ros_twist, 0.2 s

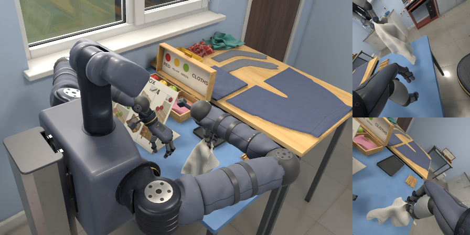R 500 22 241, 0 0 -100, 99 14 0, 0, tips 14 35 125, 24 48 125, 6 49 126, -10 43 56, -22 42 51. L 415 205 93, 0 0 -100, -47 88 0, 32, tips 15 -23 124, 24 -71 126, 7 -71 126, -10 -40 66, -21 -39 60. Base. Camera -243 -606 1061, 53 60 -60, 78 -63 7

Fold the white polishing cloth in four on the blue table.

right_twist: {linear: {x: 0.044, y: -0.021, z: 0.134}, angular: {x: 0.00, y: 0.00, z: 0.00}}
right_gripper: {position: 0.000}
right_thumb: {thumb_x: 0.000, thumb_y: 0.000, thumb_z: 0.000}
right_index: {index_x: 0.000, index_y: 0.000, index_z: 0.000}
right_middle: {middle_x: 0.000, middle_y: 0.000, middle_z: 0.000}
right_ring: {ring_x: 0.000, ring_y: 0.000, ring_z: 0.000}
right_little: {little_x: 0.000, little_y: 0.000, little_z: 0.000}
left_twist: {linear: {x: 0.000, y: 0.000, z: 0.000}, angular: {x: 0.00, y: 0.00, z: 0.00}}
left_gripper: {position: 0.033}
left_thumb: {thumb_x: 0.000, thumb_y: 0.000, thumb_z: 0.000}
left_index: {index_x: 0.000, index_y: 0.000, index_z: 0.000}
left_middle: {middle_x: 0.000, middle_y: 0.000, middle_z: 0.000}
left_ring: {ring_x: 0.000, ring_y: 0.000, ring_z: 0.000}
left_little: {little_x: 0.000, little_y: 0.000, little_z: 0.000}
cmd_vel: {linear: {x: 0.000, y: 0.000}, angular: {z: 0.00}}
